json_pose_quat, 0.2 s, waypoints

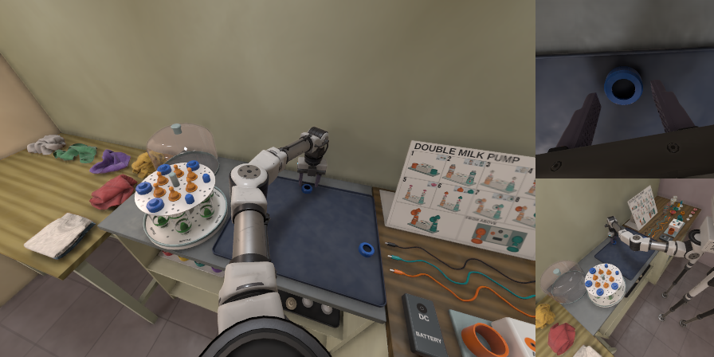R 877 -195 45, 0 0 -100, -15 -99 0, 58. Base. Camera 254 -2 629, 75 -2 -66, -3 -100 0
{"arm": {"position": [0.877, -0.195, 0.045], "rotation": [0.002, -0.997, 0.075, 0.001], "gripper": 0.058}, "base": [0.000, 0.000, 0.000]}

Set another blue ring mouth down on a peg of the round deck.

{"arm": {"position": [0.877, -0.194, 0.036], "rotation": [0.000, -0.997, 0.072, -0.002]}, "base": [0.001, 0.000, 0.000]}
